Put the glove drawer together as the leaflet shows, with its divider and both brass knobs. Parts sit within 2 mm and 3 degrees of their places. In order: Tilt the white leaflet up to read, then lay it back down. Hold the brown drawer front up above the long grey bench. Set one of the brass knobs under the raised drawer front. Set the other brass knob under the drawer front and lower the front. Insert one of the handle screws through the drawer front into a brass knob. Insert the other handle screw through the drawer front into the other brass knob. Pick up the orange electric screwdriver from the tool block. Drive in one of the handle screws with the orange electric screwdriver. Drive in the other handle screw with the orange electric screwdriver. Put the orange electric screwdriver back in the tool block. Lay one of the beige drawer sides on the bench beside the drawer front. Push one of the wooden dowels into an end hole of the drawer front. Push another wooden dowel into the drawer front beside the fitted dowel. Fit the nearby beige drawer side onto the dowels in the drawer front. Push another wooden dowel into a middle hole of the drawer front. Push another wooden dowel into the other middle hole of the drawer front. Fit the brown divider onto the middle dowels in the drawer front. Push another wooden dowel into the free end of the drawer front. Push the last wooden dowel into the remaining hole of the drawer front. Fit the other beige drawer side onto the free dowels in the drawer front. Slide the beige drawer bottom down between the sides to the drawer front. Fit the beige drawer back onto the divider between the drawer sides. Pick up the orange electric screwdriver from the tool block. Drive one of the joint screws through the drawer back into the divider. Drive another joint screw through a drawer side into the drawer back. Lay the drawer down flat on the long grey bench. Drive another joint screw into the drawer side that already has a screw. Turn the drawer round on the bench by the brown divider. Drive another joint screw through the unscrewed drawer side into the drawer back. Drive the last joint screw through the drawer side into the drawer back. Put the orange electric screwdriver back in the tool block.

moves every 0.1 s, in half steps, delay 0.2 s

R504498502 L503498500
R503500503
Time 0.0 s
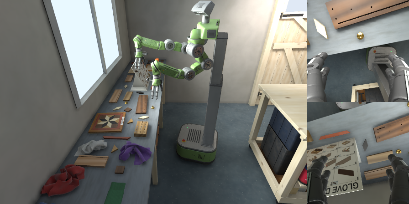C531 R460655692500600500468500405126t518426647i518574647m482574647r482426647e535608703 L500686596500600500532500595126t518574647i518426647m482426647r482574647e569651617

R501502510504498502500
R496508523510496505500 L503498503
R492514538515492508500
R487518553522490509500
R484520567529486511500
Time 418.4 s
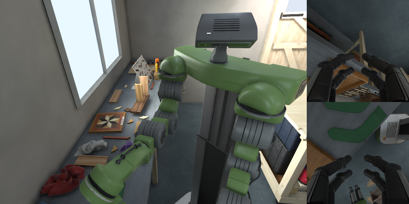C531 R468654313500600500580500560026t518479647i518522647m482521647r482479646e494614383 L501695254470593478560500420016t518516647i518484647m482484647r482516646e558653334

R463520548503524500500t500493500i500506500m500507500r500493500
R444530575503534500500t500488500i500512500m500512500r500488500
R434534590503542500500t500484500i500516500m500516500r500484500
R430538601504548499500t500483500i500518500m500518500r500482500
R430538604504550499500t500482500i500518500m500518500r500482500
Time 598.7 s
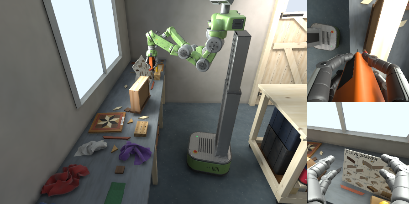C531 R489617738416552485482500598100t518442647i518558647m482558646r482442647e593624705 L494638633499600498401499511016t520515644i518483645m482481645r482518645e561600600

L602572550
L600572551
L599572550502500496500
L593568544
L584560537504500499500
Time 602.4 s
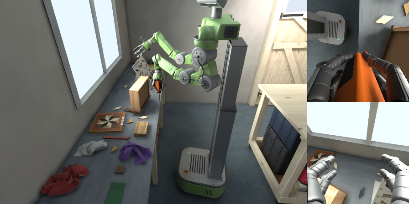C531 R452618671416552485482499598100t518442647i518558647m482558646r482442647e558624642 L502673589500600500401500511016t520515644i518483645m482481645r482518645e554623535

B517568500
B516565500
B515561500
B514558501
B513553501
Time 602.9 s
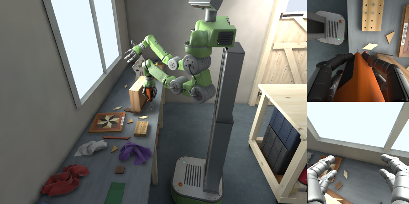C531 R434618638416552485482499598100t518442647i518558647m482558646r482442647e541624609 L485673557500600500401500511016t520515644i518483645m482481645r482518645e536623503

B511547500
B510541500
B508535500
B507528501
B505520500
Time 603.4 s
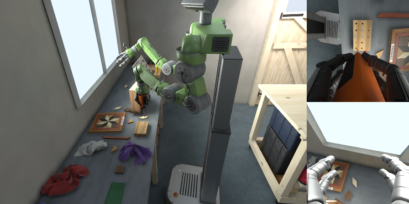C531 R422617615416552485482499598100t518442647i518558647m482558646r482442647e527624585 L472673534500600500401500511016t520515644i518483645m482481645r482518645e524623478

B503513500
hold
hold
hold
hold
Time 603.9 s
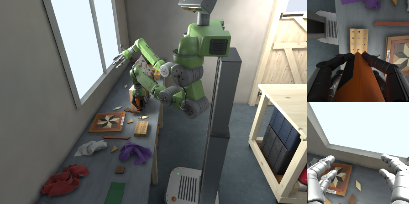C531 R418617608416553485482499598100t518442647i518558647m482558646r482442647e523624576 L468673527500600500401500511016t520515644i518483645m482481645r482518645e519623470

hold
hold
hold
hold
hold
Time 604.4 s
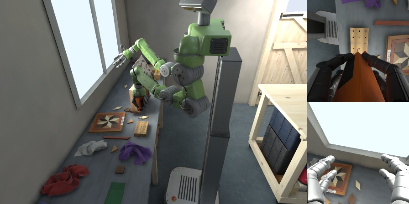C531 R418618609416552485482499598100t518442647i518558647m482558646r482442647e523624576 L469673528500600500401500511016t520515644i518483645m482481645r482518645e519623470

hold
R517510501507490493500t500499500i500501500m500501500r500499500 L496490490499500501500
R531522501516480485500 L489488483497500503500
R544534503523470478500 L492512483
R552542503528464471500 L498540489499500501500
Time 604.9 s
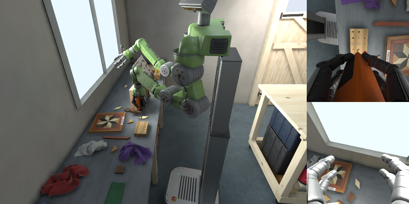C531 R420619609419556483477497597101t518442647i518558647m482558646r482442647e523624577 L468672526499600499401500511016t520515644i518483645m482481645r482518645e519623470

R558548503531462468500 L500548492
R559548505531460468500 L502536496
R559550505529458467500 L503520497
R559548505531458466500
R561546503531458466500
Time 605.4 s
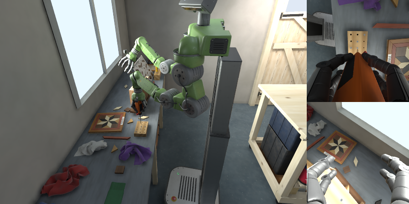C531 R435632610442578477445483582101t518441647i518559647m482559646r482442647e522620580 L467681525499600498401499511016t520515644i518483645m482481645r482518645e519627469

R561548503531458466500
R559548502531458466500
R559548502531458466500e501484477 Le496520504
R557546502527462467500e502488476
R551540502524466470500e502494476 Le497510503
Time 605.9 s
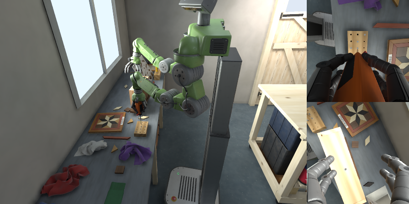C531 R451645613476596486415486550101t518441647i518559647m482559646r482442647e521617578 L467681525499600498401499511016t520515644i518483645m482481645r482518645e519627469

R540532501519472477500e501502483
R530524500513478482500e502500484 Le499502501
R517512498507488490500
hold
R503498497501500499500
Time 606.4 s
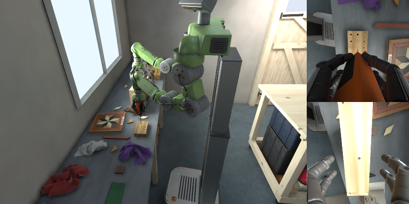C531 R462655614499600499403499525101t518441647i518559647m482559646r482442647e523616572 L467681525499600498401499511016t520515644i518483645m482481645r482518645e519630469

hold
hold
R502498496 L502506496
L500516494
L500516494
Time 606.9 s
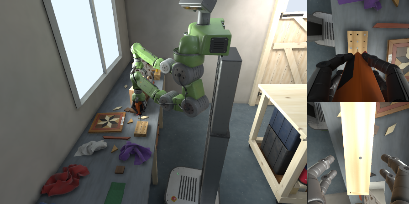C531 R462655614500600500403500524101t518441647i518559647m482559646r482442647e523616572 L467681525499600498401499511016t520515644i518483645m482481645r482518645e519630469

L502508496
L502504496
L503504497
L501502499
L501502499
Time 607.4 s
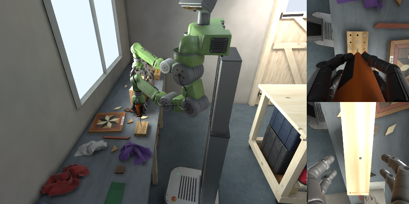C531 R462655614500600500403500524101t518441647i518559647m482559646r482442647e523616572 L467685524499600498401499511016t520515644i518483645m482481645r482518645e519632469

hold
L503504497
hold
hold
hold
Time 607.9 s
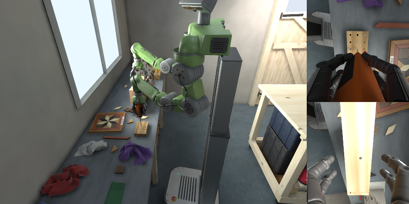C531 R462655614500600500403500524101t518441647i518559647m482559646r482442647e523616572 L467686524499600498401499511016t520515644i518483645m482481645r482518645e519632469

R502518496500504500500 L502500496
R500536494e504516496 Le499502501
R502544496501504501500 L500496497
R501540499501502501500 L500490497
R503536497 L501486499
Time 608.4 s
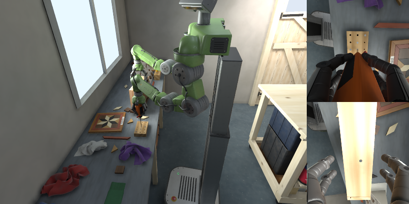C531 R462660614500600500403500526101t518441647i518559647m482559646r482442647e523617571 L467686524499600498401499511016t520515644i518483645m482481645r482518645e519633468

R503528497 L501482499
R502516496 L503478497
L503472497
L501468499
L500468497
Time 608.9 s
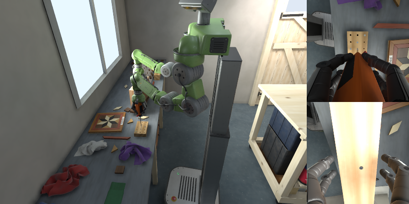C531 R462668614500600500404500527101t518441647i518559647m482559646r482442647e524622571 L467683524499600498401499511016t520515644i518483645m482481645r482518645e519631469

L501464499
L503466497
L503476497
hold
hold
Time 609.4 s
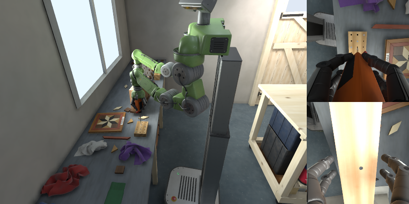C531 R462668614500600500404500527101t518441647i518559647m482559646r482442647e524623571 L467675524499600498401499511016t520515644i518483645m482481645r482518645e519628469

hold
Rt500506500i500496500m500494500r500505500
Rt500512500i500490500m500488500r500511500
Rt500511500i500489500m500487500r500512500
Rt500507500i500489500m500487500r500512500
Rt500504500i500489500m500488500r500512500
Rt500491500i500489500m500500501r500499500
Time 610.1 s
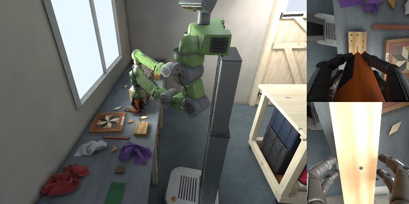C531 R462668614500600500404500527083t518452647i518551647m482549646r482451647e524623571 L467675524499600498401499511016t520515644i518483645m482481645r482518645e519627469

Rt500502500i500490499m500488499r500512499
Rt500522498i500466492m500464492r500538492
R503498497t500540492i500447480m500445479r500559479
Rt500542489i500442475m500441474r500564474
L500494497500494494500e487502509
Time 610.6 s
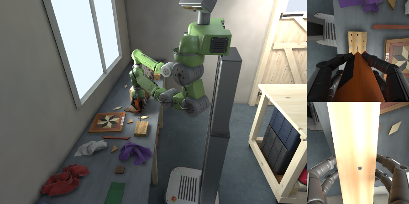C531 R462668614500600500404500527075t518452647i518542647m482543646r482452646e524623571 L467675524499600498401499511016t520515644i518483645m482481645r482518645e519627469

Rt500540490 L496490498500482486500
L490486498502470479500
Ri500442475 L487482498502462473500
L486482497501458469500
L486482497500458467500e450464514
